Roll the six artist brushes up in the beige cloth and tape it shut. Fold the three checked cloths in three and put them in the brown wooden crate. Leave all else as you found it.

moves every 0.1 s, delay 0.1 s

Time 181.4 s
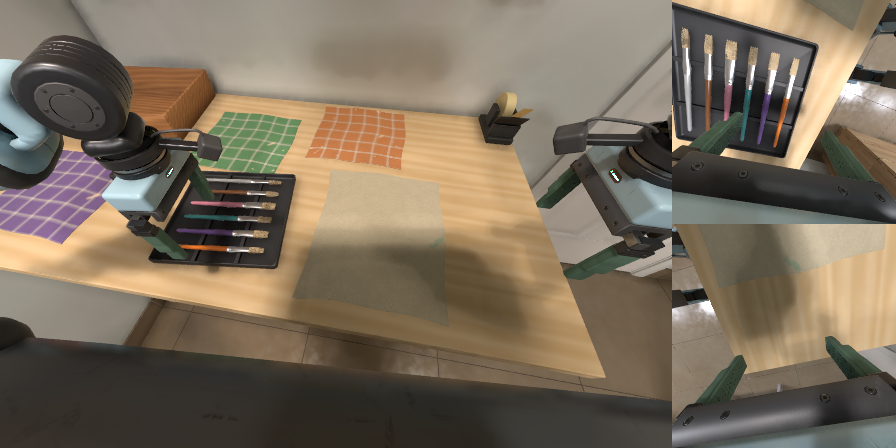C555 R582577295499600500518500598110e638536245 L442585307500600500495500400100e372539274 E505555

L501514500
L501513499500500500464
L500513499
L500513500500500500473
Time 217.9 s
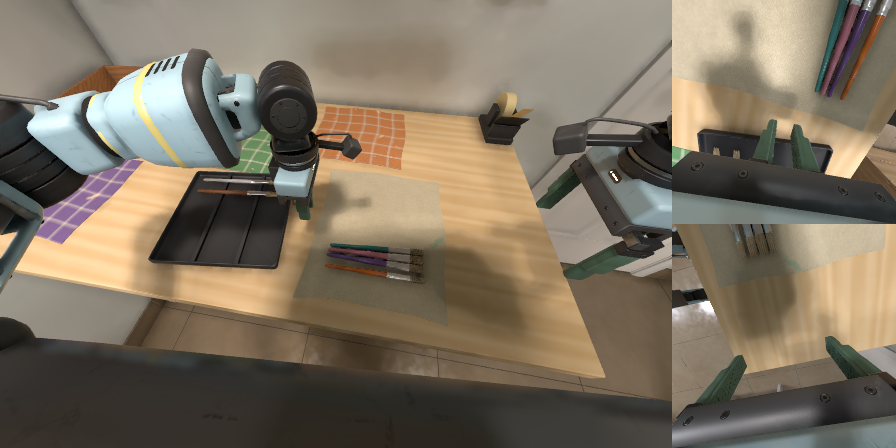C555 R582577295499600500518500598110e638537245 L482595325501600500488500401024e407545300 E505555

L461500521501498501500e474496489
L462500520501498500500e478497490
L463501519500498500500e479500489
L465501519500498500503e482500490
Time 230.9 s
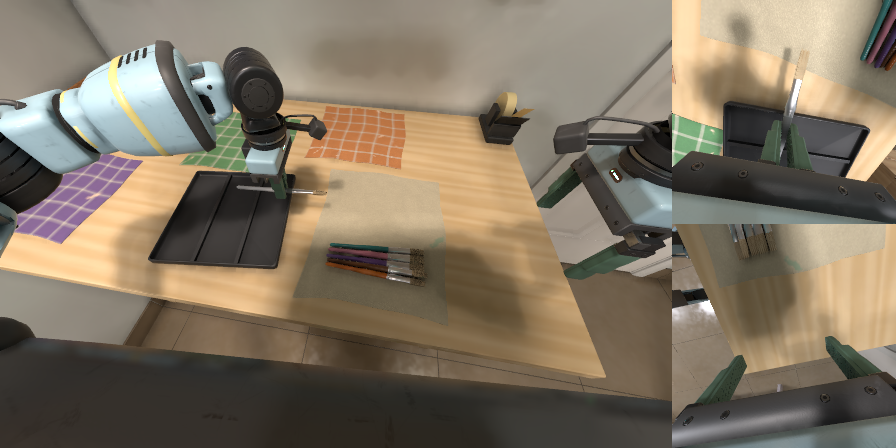C555 R582577296500600500518500598110e638537245 L477596332499600500490500401010e407544300 E505555

L539501473500502500500
L540500474500502499500
L539500474500502499500
L538500474500502500500
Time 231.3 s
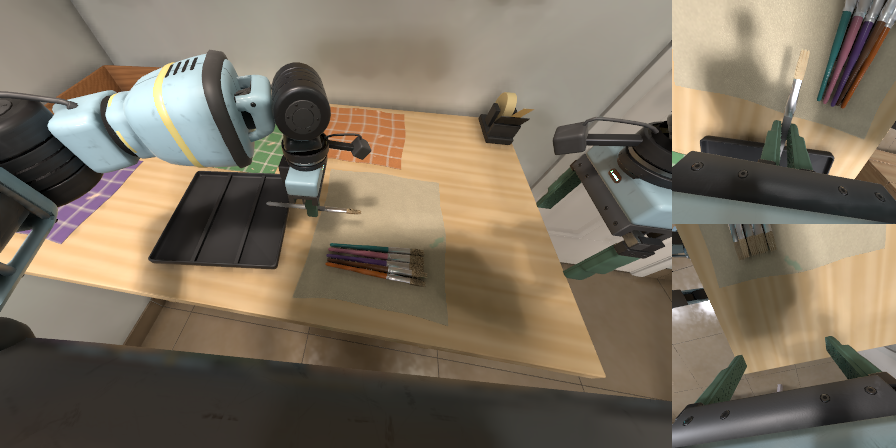C555 R582577295500600500518500598110e638537245 L494596321500600500487500401010e419545303 E505555

L537500475499502500500e530499505
L536500476499502500500e531497504
L533500479500502500500
L531502479500502499500
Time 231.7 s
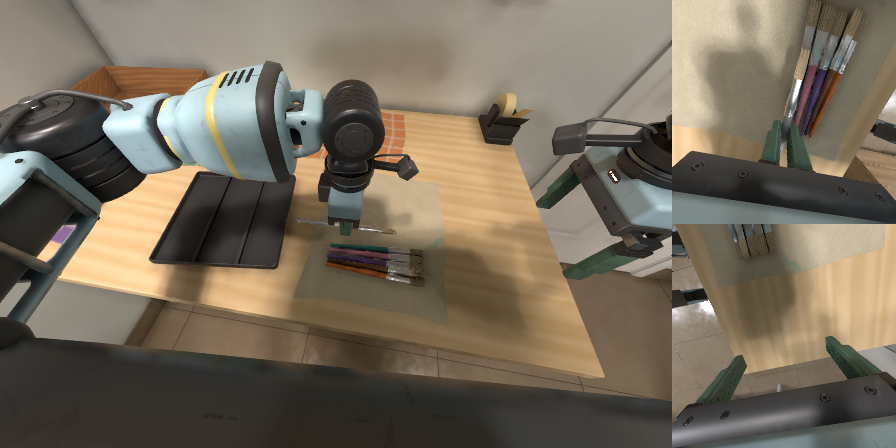C555 R582577296500600500518500598110e638537245 L509596310499600500484500401010e432545305 E505555

L527504481500502499500
L523507484
L517509489
L511510493
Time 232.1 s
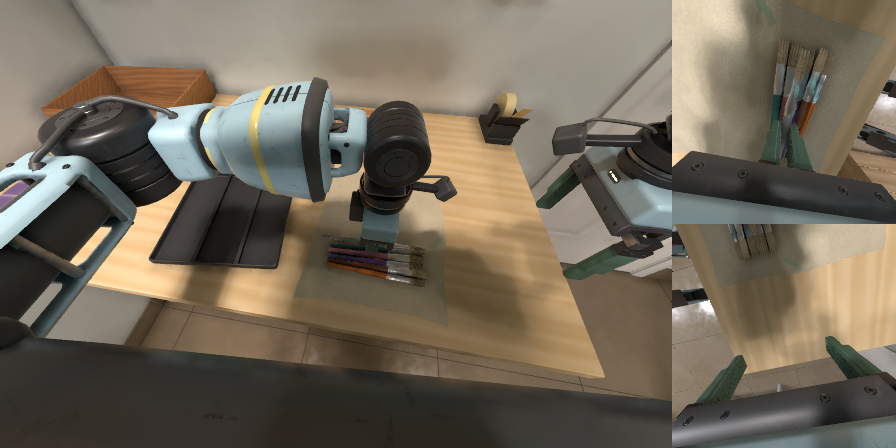C555 R582577296500600500518500598110e638537245 L519599304500600500482500402010e442547305 E505555

L505511496
L502512499500501500500
L500511500
L500508500
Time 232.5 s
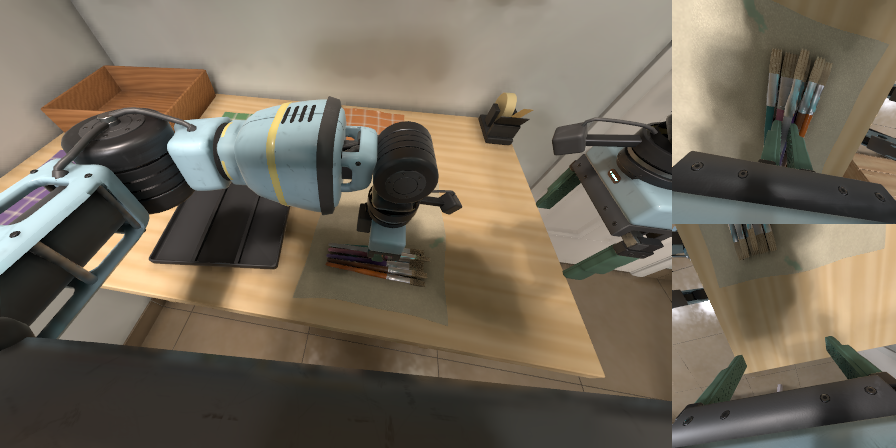C555 R582577296499600500518500598110e638537245 L521604303500600500481500402010e443550305 E505555

hold
L500501500
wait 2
L499499500500500500506
hold
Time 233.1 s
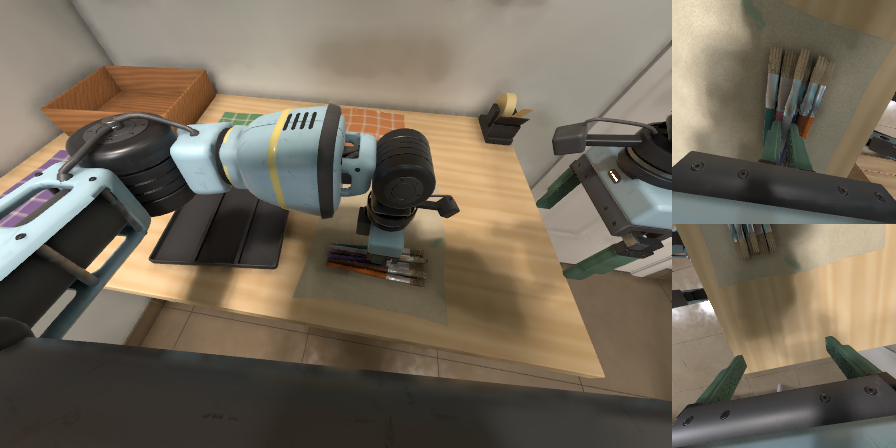C555 R582577296499600500518500598110e638537245 L520605303500600500481500402010e443550305 E505555

L499499499
hold
hold
hold
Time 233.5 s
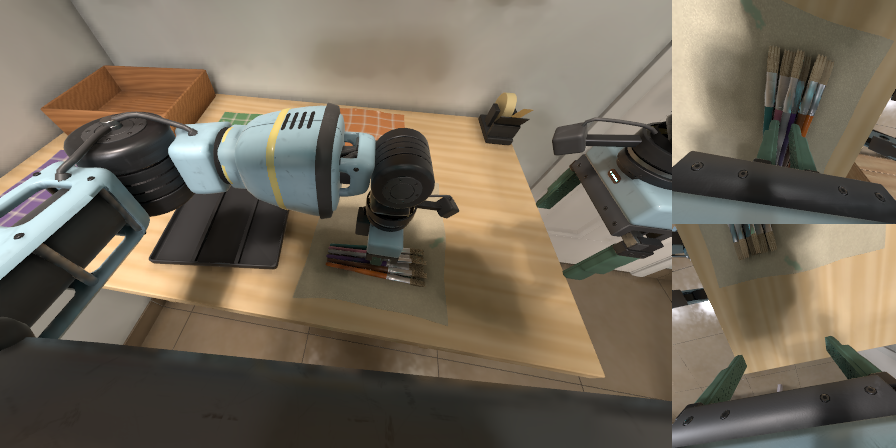C555 R582577296499600500518500598110e638537245 L520605302500600500481500402016e443550305 E505555

R486507495500500500485 L498494499500500500503
R471514491500500500470 L496487498500500500506
R465516489 L495485498
R465516489500500500473 L493486497500500500504
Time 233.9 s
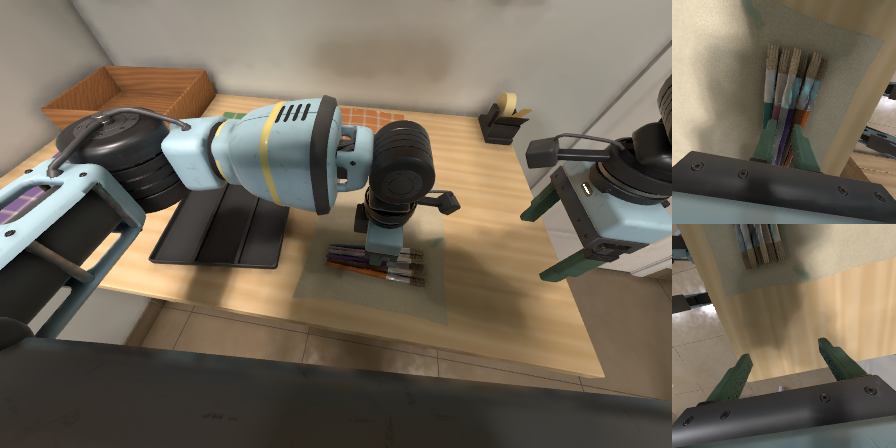C555 R572582292500600500518500598080e636538251 L519600302500600500481500402022e442548305 E505555

R466516489 L487491491e487493501
R466516489500500500483 L480497485500500500504e481495501
R466516490 L476500483
R466516490500500500483e480505526 L475500483499500500504
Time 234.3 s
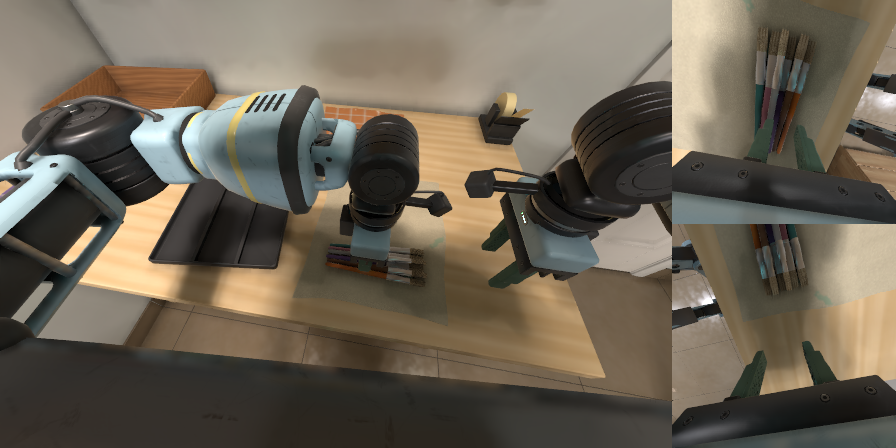C555 R557588288500600500519500598049e629541261 L511598296500600500481500402030e434546305 E505555

R466515490e478503526 L475499483
R467516489 L477501484
R473516492 L484506488
R480516495 L491512493
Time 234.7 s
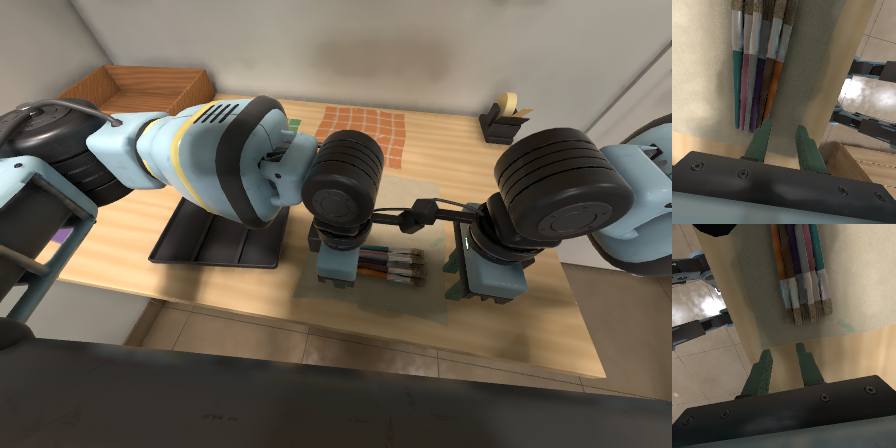C555 R544595284500600500519500598033e619543272 L502599290500600500481500402034e426547304 E505555

R485515498 L495514497
R485515498 L496514497
R484515497 L498508498
R485514497 L499503499
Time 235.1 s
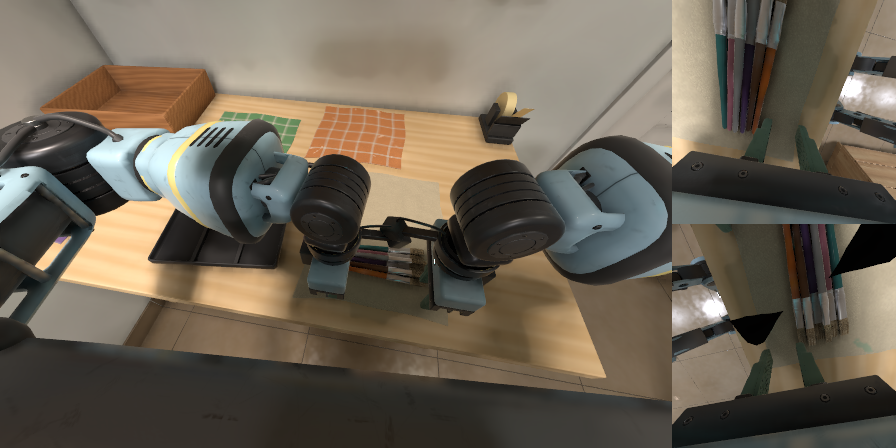C555 R537602282500600500519500598033e613548277 L500604288500600500481500402034e424550304 E505555

R491509498
hold
R500500500
hold
R500500500
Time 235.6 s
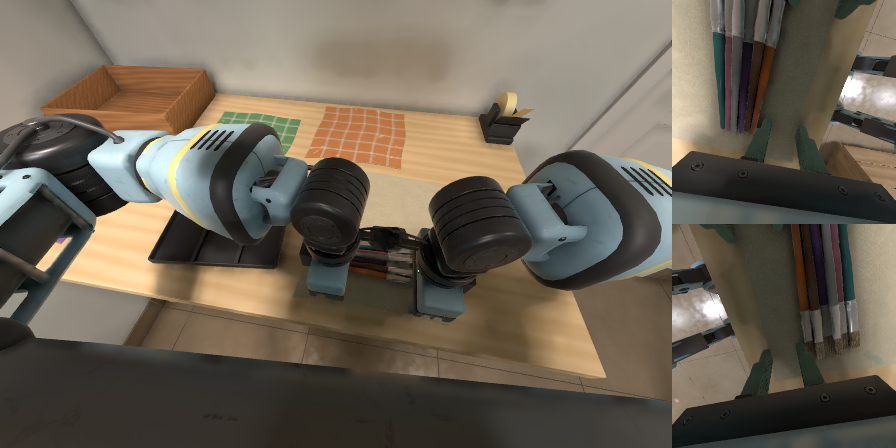C555 R534604282500600500519500598033e611549278 L500604288500600500481500402034e424550304 E505555

R500503501 L500503501
R500506501500500500497 L500507502
R500508501 L500509503501499500500
R500507500 L500508503
R500504500
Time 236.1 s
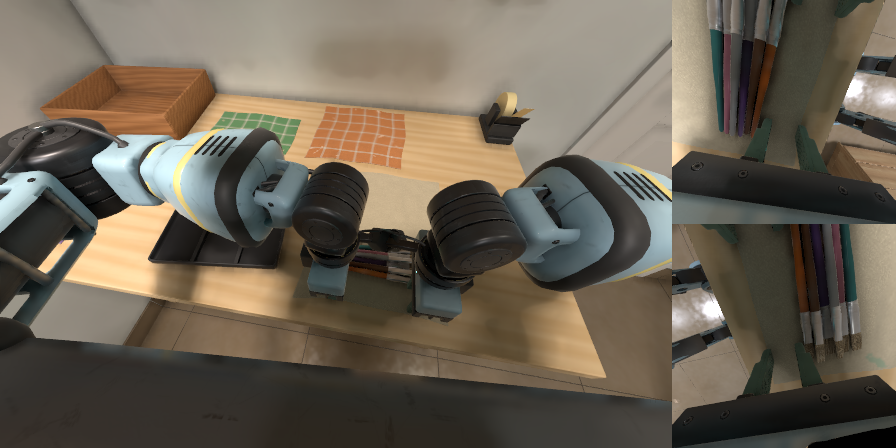C555 R534607282500600500519500598030e611551278 L500607289500600500482500402034e424552304 E505555

hold
hold
L500500500
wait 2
R499501500 L500501500
R499502500 L500502500
R500503500 L500503500
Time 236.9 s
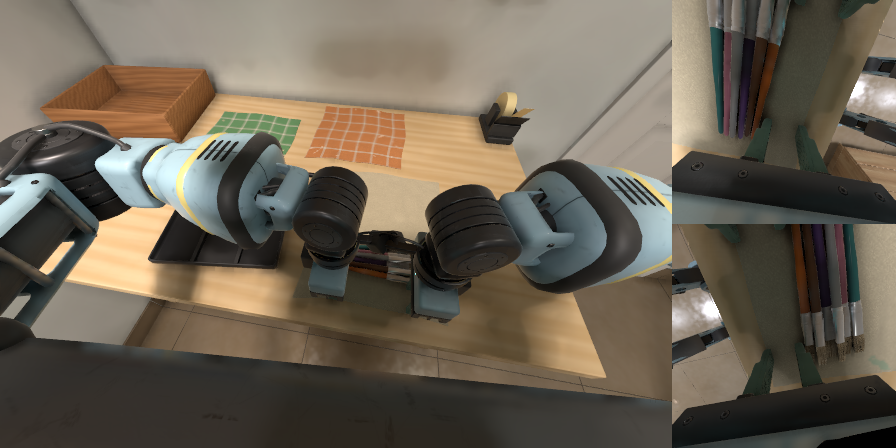C555 R534608282500600500519500598030e611552278 L500608290500600500482500402034e424552304 E505555

R500503500 L500503500
R500503500 L500503500500500501497
R500503500
hold
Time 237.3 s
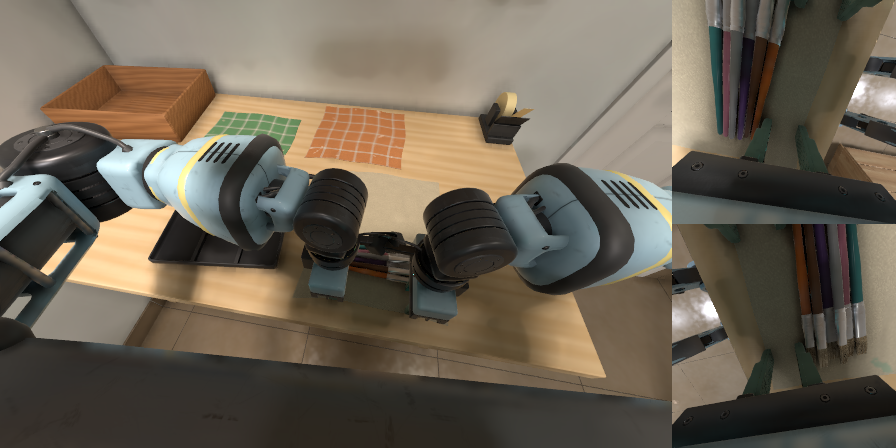C555 R534609282500600500519500598030e611552278 L500608290500600501482501402031e424553304 E505555

R500502500
R500503500
hold
R501503500500500500496 L500503500499500500497
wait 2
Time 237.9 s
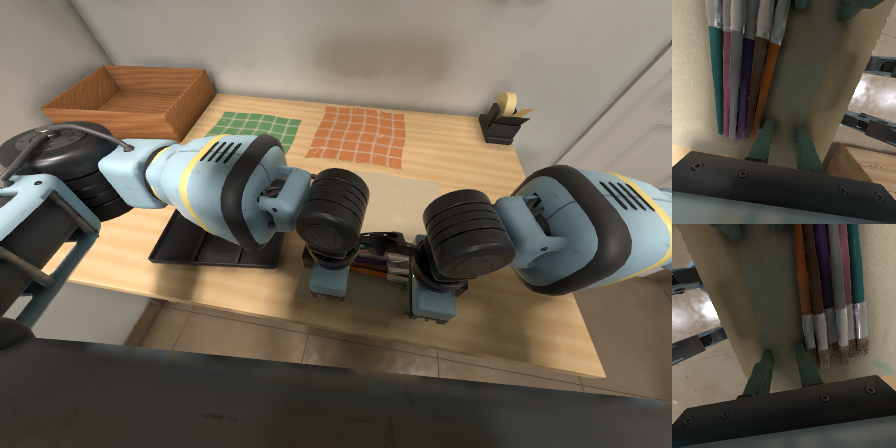C555 R534609282500600500519500598030e611553278 L500608290500600500482500402028e424553304 E505555

R500502500
hold
hold
R501503501
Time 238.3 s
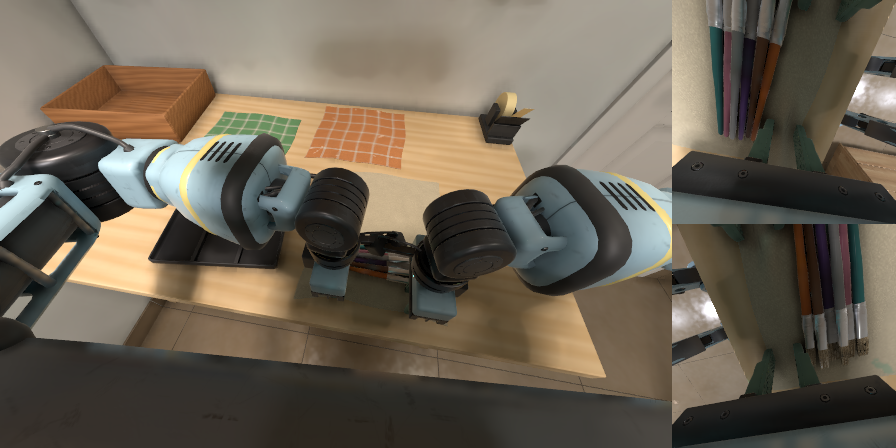C555 R534609282500600500519500598027e611553278 L500608290500600501482500402028e424553304 E505555

hold
R501503501500500500496 L500503499500500500497
hold
R500502500
hold
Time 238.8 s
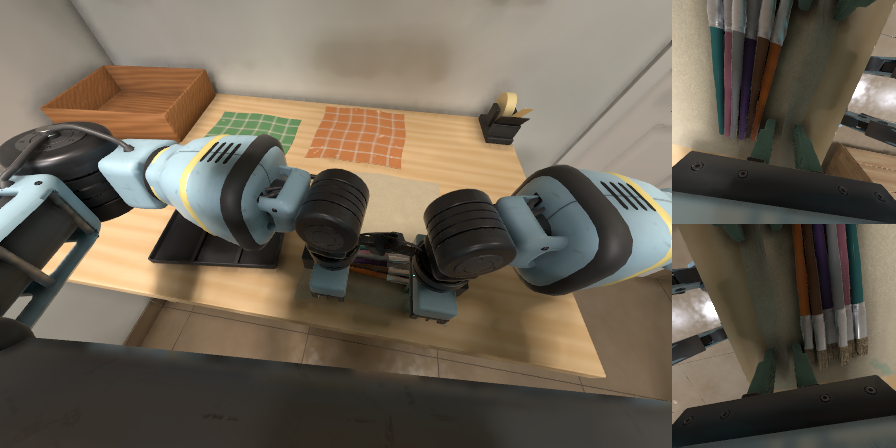C555 R534609282500600500518500598023e611553278 L500608290500600501482501402025e424553304 E505555

R500503500501500500497 L500503500499500500495
hold
hold
R501502501
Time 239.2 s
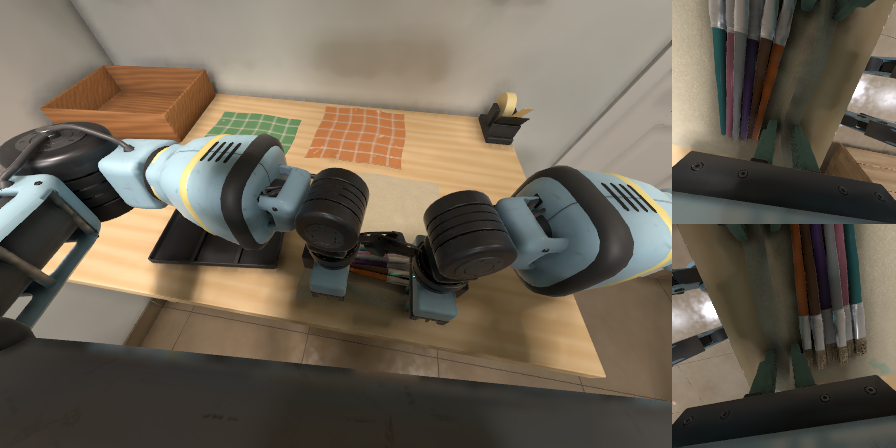C555 R534609282500600500518500598020e611553278 L500608290500600500482500402020e424553304 E505555

R501502501500500500496 L499503500500501500497
hold
R500503500
hold
R500503501500500499496 L500503500499499500496
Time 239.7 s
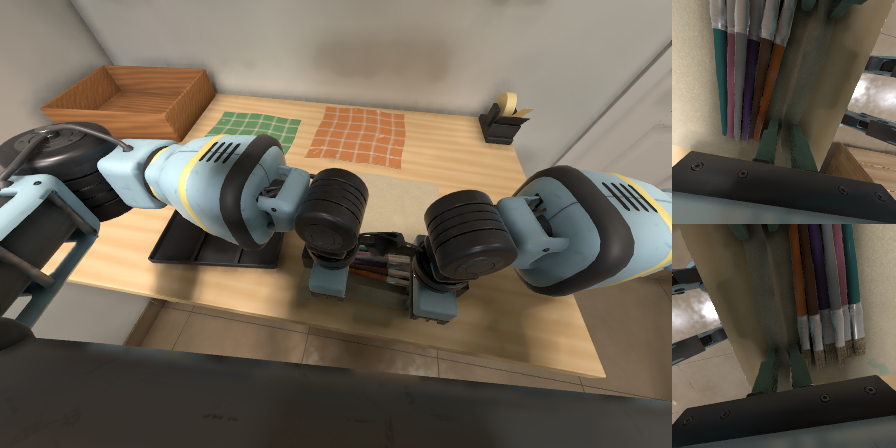C555 R534609282499600500518500598016e611553278 L500608290500600501481501402018e424553304 E505555

hold
R500502501500500500500 L499503500500500500500
hold
R500503500500500500497 L500503499500500500496
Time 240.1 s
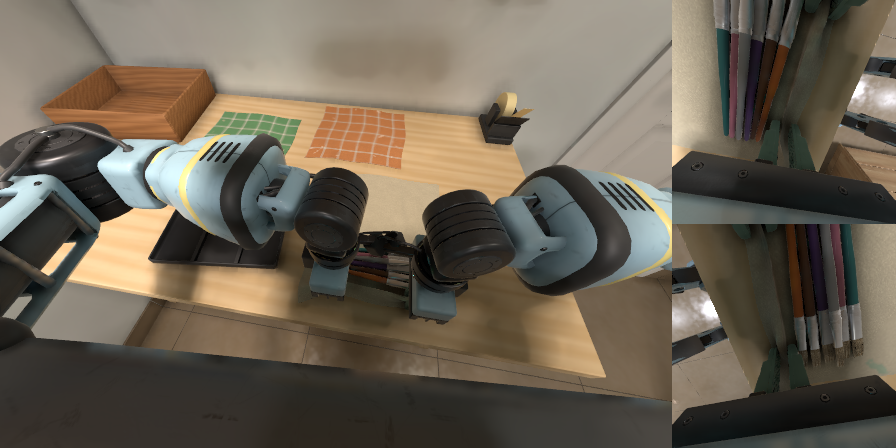C555 R534609282500600500518500598012e611553278 L500608290500600501482501402014e424553304 E505555

hold
hold
hold
R500502501500500500497 L499503500499500500497
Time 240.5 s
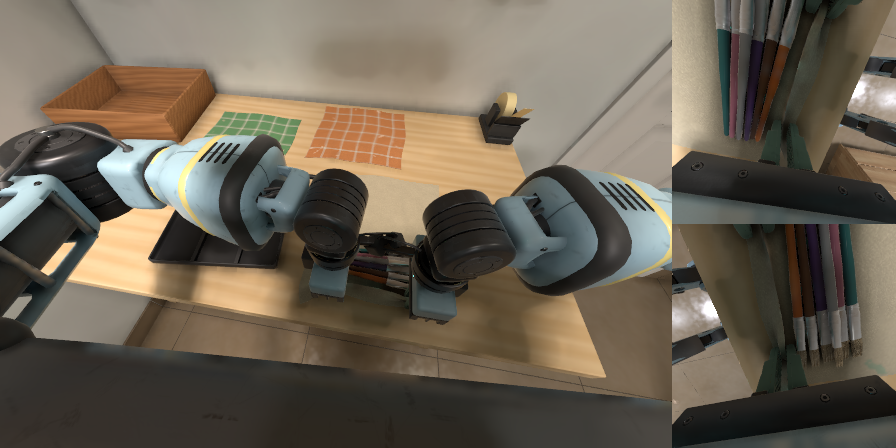C555 R534609282500600500518500598009e611553278 L500608290500600501482501402010e424553304 E505555

hold
R501503501 L500503500500500500503
hold
R501502500500500500497 L499504500500500501497
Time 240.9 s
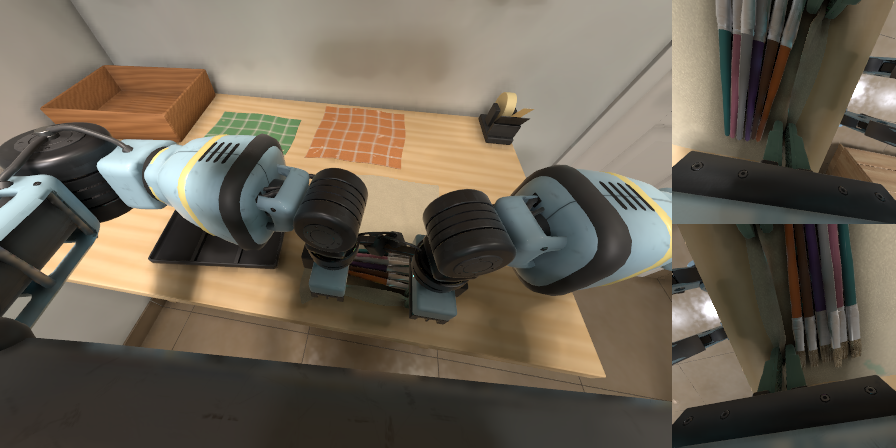C555 R534609282500600500518500598007e611553278 L500608290500600501482501402006e424553304 E505555

hold
R500503501 L499503500
L499503499499500500505
hold
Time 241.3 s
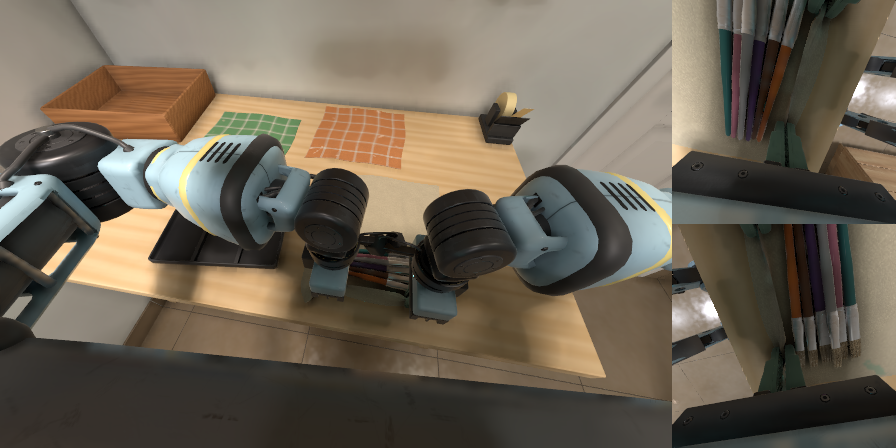C555 R534609282500600500518500598006e611553278 L500608290500600501482500402004e424553304 E505555

L500503500500500500495
hold
R500502500
hold
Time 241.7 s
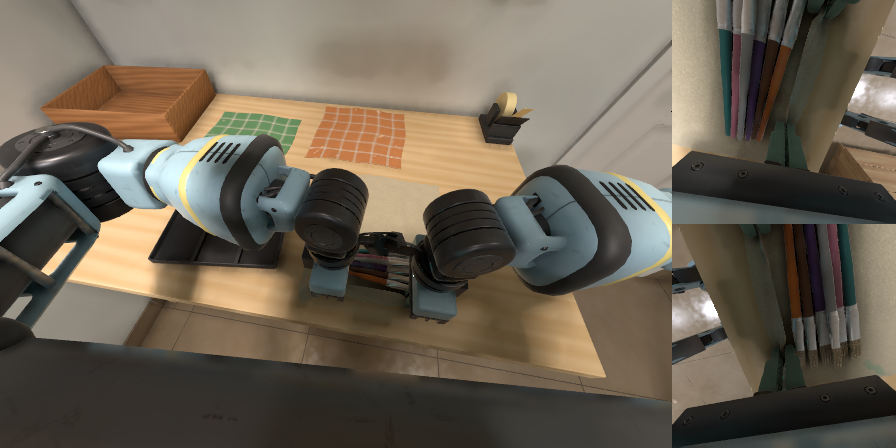C555 R534609282500600500518500598006e611553278 L500608290500600501482501402002e424553304 E505555

hold
hold
R500503501
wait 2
R501499501 L499500500
R501495502501501500500 L499496499499501500500
R501492503 L500493499
R501490502 L500491500
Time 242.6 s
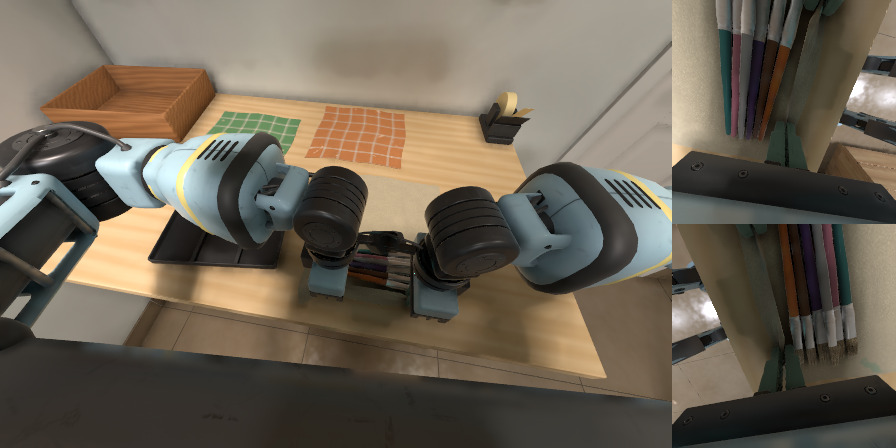C555 R534607283500600501519499598006e611551278 L500607289500600500481500402002e424552303 E505555

R501491502498500500500 L500491501498500500500
R501492502496500500500 L500492502496500501500
R501493503495500501500 L500493503495500501500
R500493503495500501500 L501493503495500501500
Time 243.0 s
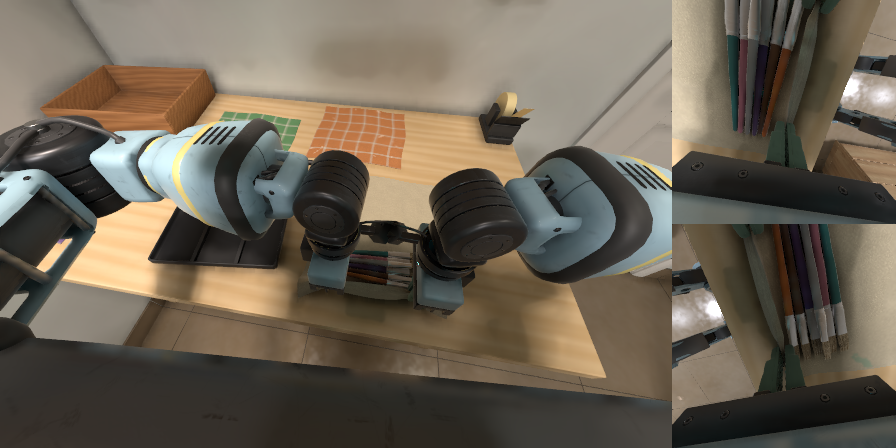C555 R535603284499600496519504598006e612550278 L500603290499600495481495402002e424551304 E505555

R500493503495500501500 L501493503495500501500
R501493502495500501500 L500493503496500501500
R501493503496500501500 L500493503496500501500
R501493503496500501500 L501493503495500501500
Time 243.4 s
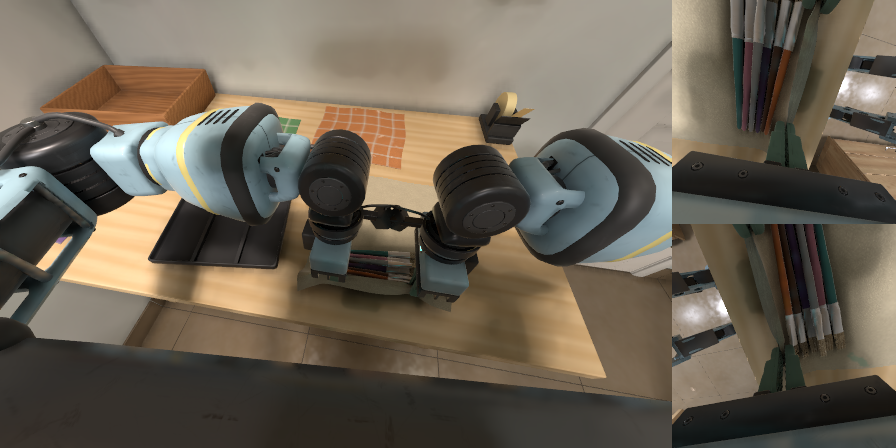C555 R535600285497599489519511598006e612549278 L500600291498599489481488402002e424550304 E505555

R501493503495500500500 L501494503495500501500
R501494504496500500500 L501495504496500501500
R501495505496500501500 L501495505496500501500
R501494505496500501500 L501494505496500501500
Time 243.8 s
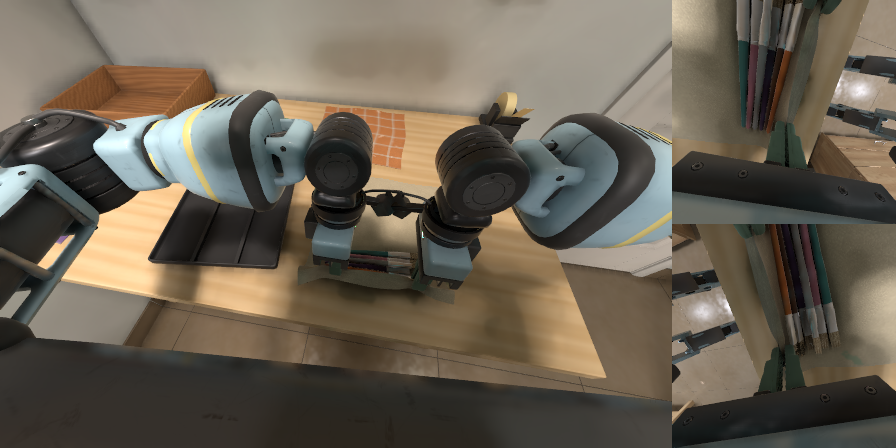C555 R535598287496598483518518597006e612548278 L501597293496598482482481403002e426549304 E505555

R501494505496500500500 L500494505496500501500
R501494505496500500500 L500494505496500500500
R501494505496500501500 L501495505496500500500
R501495505496500501500 L501495505496500501500
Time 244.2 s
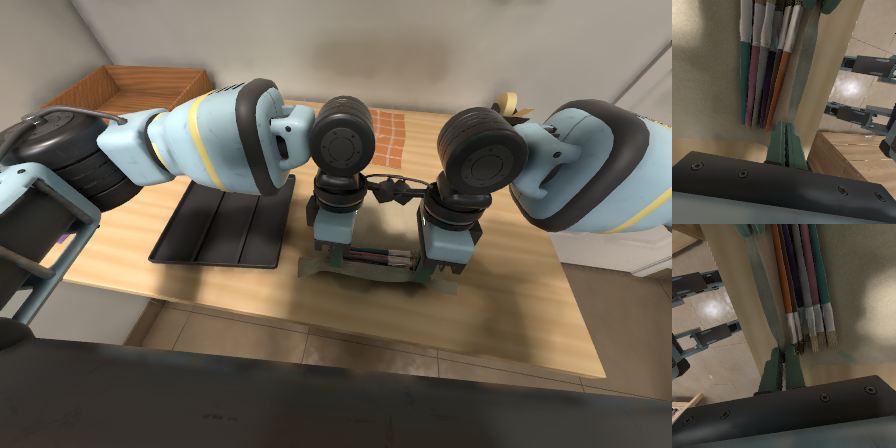C555 R536595289496597477518524595006e611548278 L501595295496597476482476405002e426549304 E505555

R501496505496500501500 L501496506496500501500
R501496507496500501500 L501496507496500501500
R501496507496500500500 L501497507496500501500
R502497507496500500500 L501497507496500501500
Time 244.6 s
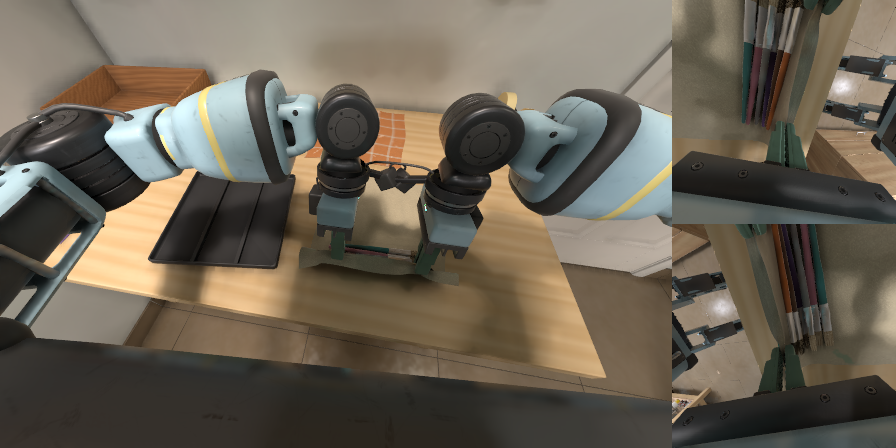C555 R536593292494595471518530594006e610547279 L502593298494595470482469406002e428549304 E505555

R502497507496500501500 L501497507497500501500
R502497507496500501500 L501497507497500501500
R501496507496500501500e497496502 L501497508496500501500
R501497507497500500500 L501497507496500501500
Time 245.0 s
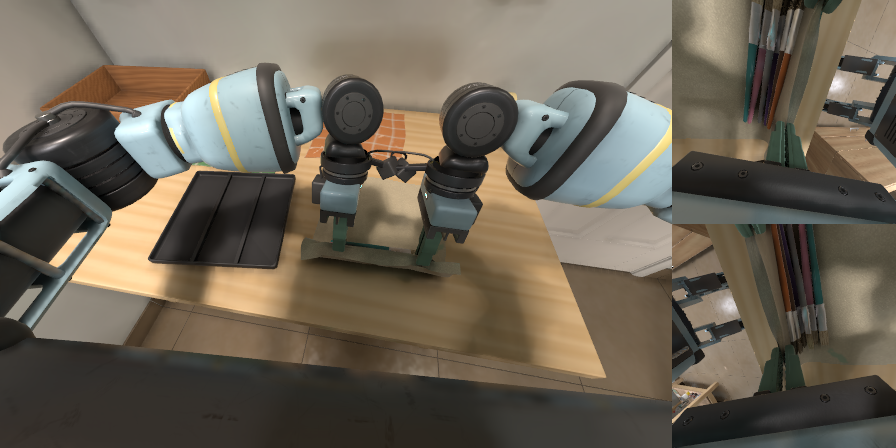C555 R537592295493593465517536592006e609547280 L502592301493593465483464408002e430549305 E505555

R501498504498500500500 L501498504
hold
hold
hold
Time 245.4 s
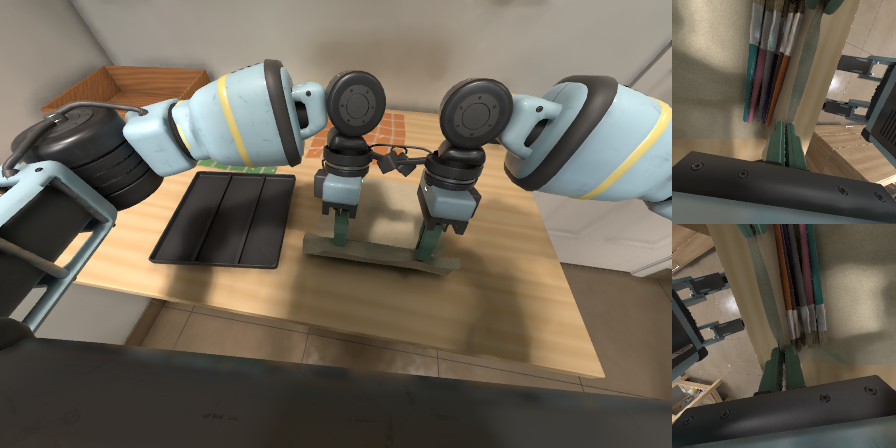C555 R537592296493593463517537591006e608547280 L502591302493593463483462409002e432549305 E505555

hold
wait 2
R501500503499500500500 L500500503498500500500
R501499506497500500500 L500499506497500500500
R501499507496500501500 L501499508496500500500e505494501
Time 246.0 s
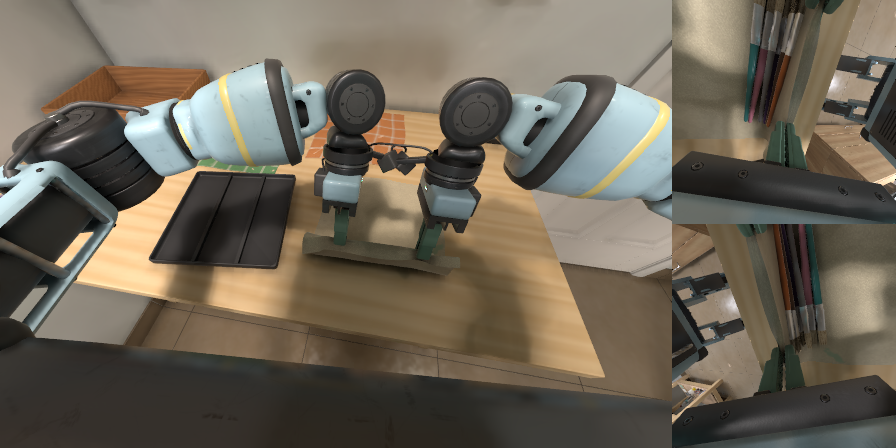C555 R537592297493592462517538591006e608547280 L503591303493592461483461410002e432549305 E505555

R501499507497500501500 L501499508496500501500e506491501
R502499507497500500500 L501498507497501501500e507492501
R502498507497500500500 L501498506497501501500e505494500
R501498507496500501500 L501499507497500500500e507496501
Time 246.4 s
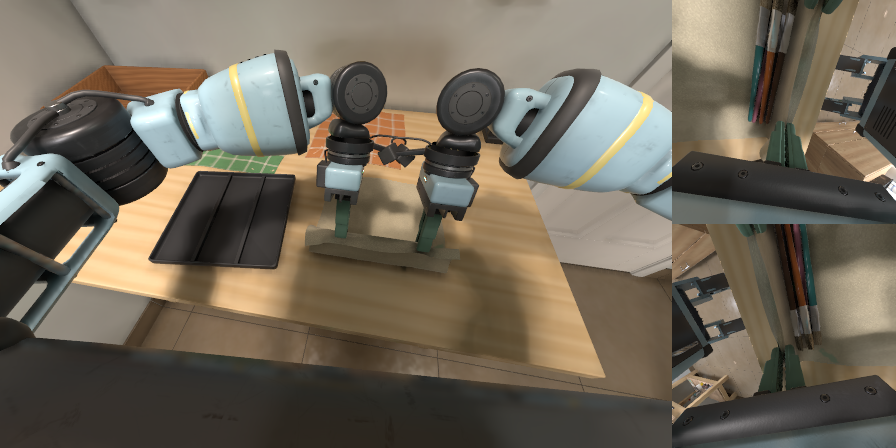C555 R538591300492590457517544588006e606547282 L503590307491589456483455412002e435546305 E505555

R501499507496500501500 L501499508497500500500
R501501507 L501500508497500501500
R502501507498500500500 L501501507497500501500e507496500
R502502507498500500500e496497502 L501502506e507493501
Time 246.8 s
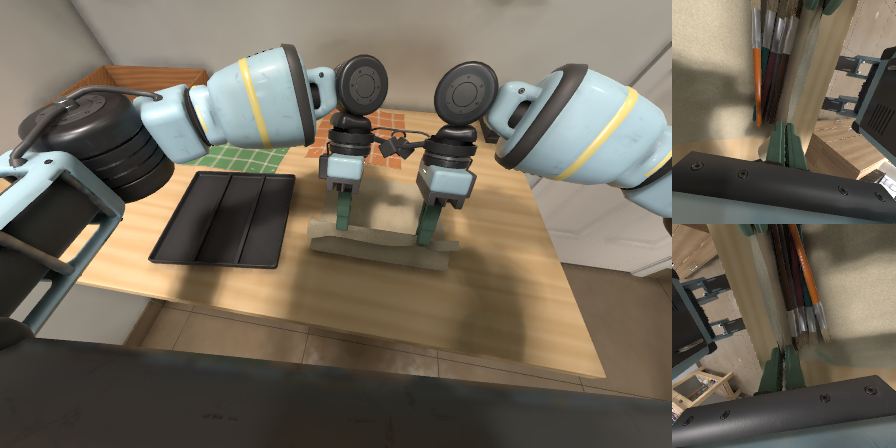C555 R538591303491588453517548586006e604548283 L504590310491587452483451414002e438545305 E505555

R501502507498500500500e496494503 L501502507498500500500e507494500
R501501507498500500500e497494502 L501502507498500500500
R502502507497500500500e495496503 L501502507498500501500
R502502508498500501500e495497503 L501502507498500501500
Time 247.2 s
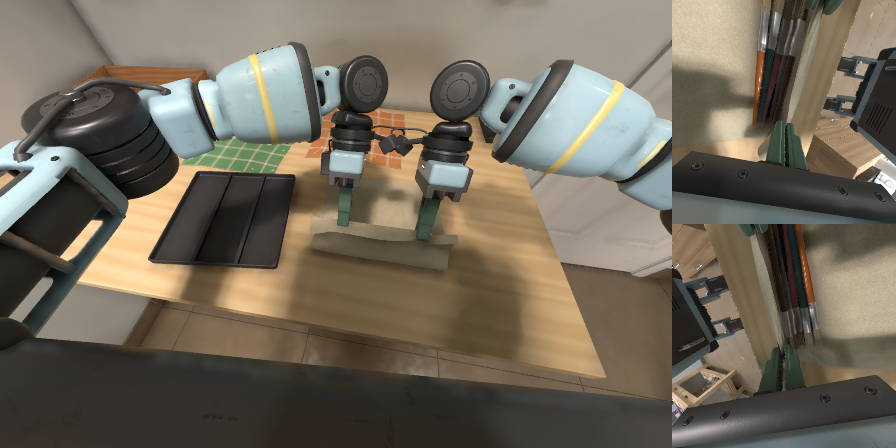C555 R539592306491586450517551584006e602546284 L504591313491586449484448416002e441543305 E505555

R502502507498500501500 L501502507498500501500
R501503506 L501503507498500500500
R501503506499500500500 L501504507499500500500
R502504507499500500500 L501505506499500500500
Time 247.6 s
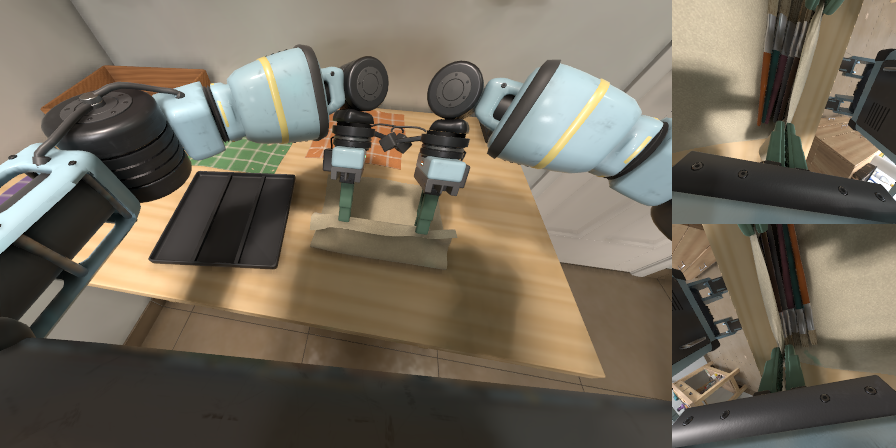C555 R539593309490585448516553583006e600546285 L505592316490584447484446417002e444545305 E505555

R502505507499500500500 L501505506499500501500
R501505506499500500500 L501505506
R501504506499500500500 L500505506499500500500
R501504506499500500500 L500504506499500500500
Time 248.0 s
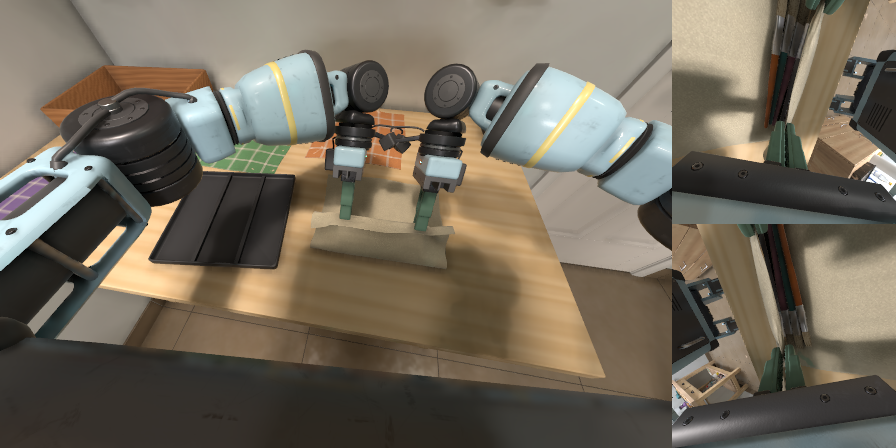C555 R540595312489584446516555582006e598547286 L505594318490583446484445418002e447546305 E505555

R501504506499500500500 L501504506499500501500
R502506505499500500500 L501506506
R502507506499500500500 L501508505499501500500
R501508506 L500508505499500500500
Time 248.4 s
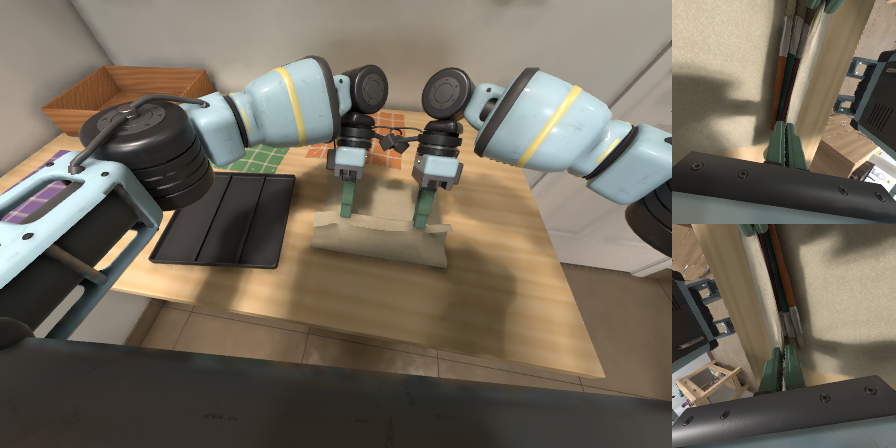C555 R540597315489583445516556581006e596549287 L506597321490582444484443419002e451547304 E505555

R501508506499500500500 L500509505
R501508505 L501509505
R501508504 L501508505499500500500
R501505503 L500504503
